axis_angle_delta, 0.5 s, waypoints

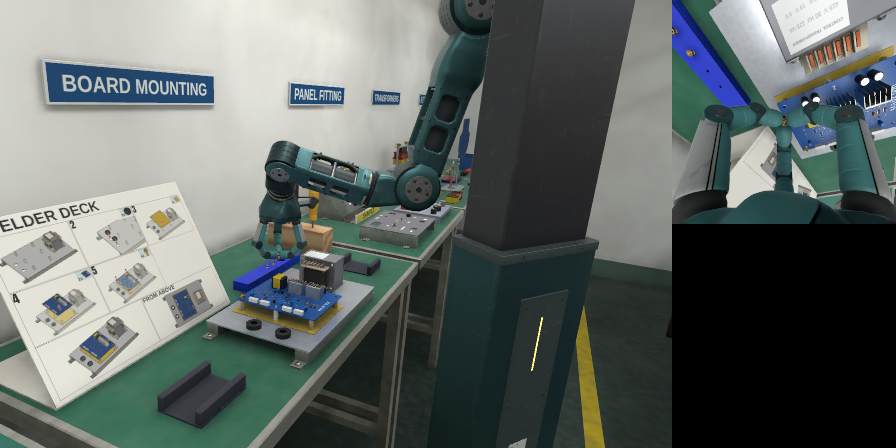R 300 280 906, 3 0 -100, -95 31 -3, 6, tips 0 -11 136, 10 6 136, -10 6 136. Base. Camera -623 646 1270, 84 -47 -27, -47 -88 6

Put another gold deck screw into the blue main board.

position: -15.1 0.5 -0.9; rotation: -0.08 -0.19 0.98 5.1; gripper: 0.3; thumb: 0.0 0.1 -0.1; index: -0.1 -0.1 0.0; middle: 0.1 -0.1 0.0
